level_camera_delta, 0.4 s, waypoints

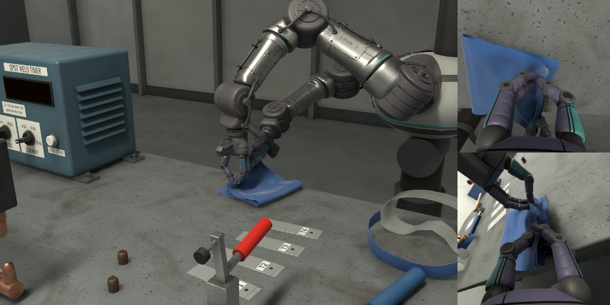R 45 377 991, -39 40 -83, -63 55 55, 0, tips 0 1 95, 8 2 98, -8 11 96. L 8 383 922, 0 100 0, -84 0 54, 0, tips 0 8 96, 8 -2 97, -8 -1 96. Camera 1272, -1 33 94, 100 2 0

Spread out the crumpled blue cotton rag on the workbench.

R494498504500500501500t500505498i500492496m500498499 L489500503t500486493i500511494m500510494
